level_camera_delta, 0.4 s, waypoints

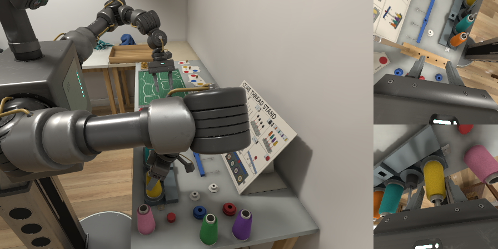R -115 579 507, -42 91 4, -9 0 -100, 60. L -98 432 900, 14 91 -40, -94 0 -33, 52. Base. Camera 675, 0 57 82, 100 -1 0

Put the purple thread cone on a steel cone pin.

R506472497500503499500 L500500500
